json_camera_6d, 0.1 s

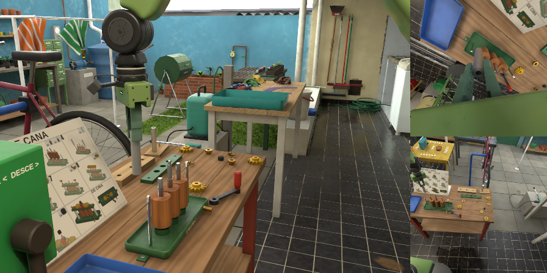R -161 9 826, 0 96 29, -47 -26 84, 21. Base. Camera 524, 0 -96 -29
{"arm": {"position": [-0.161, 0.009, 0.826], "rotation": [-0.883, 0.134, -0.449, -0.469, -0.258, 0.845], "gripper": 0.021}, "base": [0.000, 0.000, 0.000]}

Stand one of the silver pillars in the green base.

{"arm": {"position": [-0.143, 0.029, 0.808], "rotation": [-0.865, 0.144, -0.481, -0.502, -0.253, 0.827], "gripper": 0.001}, "base": [0.000, 0.000, 0.000]}
